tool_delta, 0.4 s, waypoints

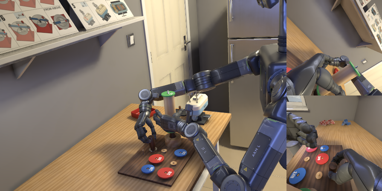R -46 675 1211, 38 82 -42, -74 0 -67, 23, tips 16 29 124, 23 67 125, 6 67 125, -10 40 59, -21 40 53. L 51 535 1188, 10 0 100, 99 1 -10, 96, tips 15 11 123, 21 -104 125, 4 -105 125, -13 -105 122, -27 -101 104. Base. Camera 751, -4 35 94, 99 12 0

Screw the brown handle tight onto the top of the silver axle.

R531493449503500495485t502517495i499492498m500491497r499502498l500501498 L500500500500500500483t500488501i500512501m500511500r500511500l499507503 B500500500
